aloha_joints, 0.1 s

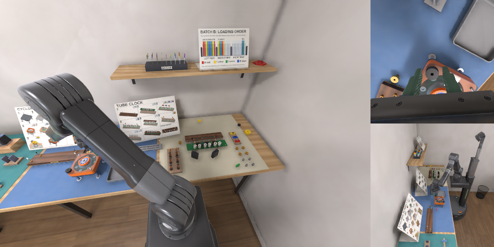R joints -57 50 72 0 58 114, 432 447 110, 0 0 -100, -84 -55 0, 39. Torso joints 495. Base. Head -9 41. Camera -86 -10 723, 74 -11 -66, -15 -99 0
[-0.990, 0.876, 1.255, -0.004, 1.013, 1.985, 0.36, 0.495, 0.000, 0.000, 0.000, -0.149, 0.722]

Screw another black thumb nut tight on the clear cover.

[-0.989, 0.877, 1.254, -0.005, 1.012, 1.723, 0.36, 0.495, 0.000, 0.000, 0.000, -0.149, 0.722]
